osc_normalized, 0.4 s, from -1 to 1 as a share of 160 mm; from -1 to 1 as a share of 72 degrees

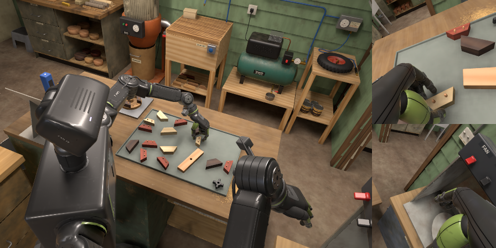R 490 -198 430, 0 0 -100, 100 0 0, 96, tips 15 -12 123, 21 106 124, 4 106 125, -13 107 122, -28 104 102. L 494 449 33, -12 -21 -97, -93 37 4, 18, tips 15 -24 125, 15 -70 125, 7 -43 74, -10 -40 66, -21 -39 59. Base. Camera 185 -458 991, 18 72 -67, 98 -19 7

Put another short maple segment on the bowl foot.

[0.000, 0.000, 0.000, 0.000, 0.000, 0.000, -1.00, 0.000, 0.000, 0.000, 0.000, 0.000, 0.000, 0.000, 0.000, 0.000, 0.000, 0.000, 0.000, 0.000, 0.000, 0.000, -0.001, 0.000, -0.036, 0.000, 0.000, 0.000, 1.00, -0.003, -0.043, 0.000, 0.001, 0.054, 0.006, 0.000, 0.000, 0.000, 0.000, 0.000, 0.000, 0.000, 0.000, 0.000, 0.000, 0.000, 0.000]
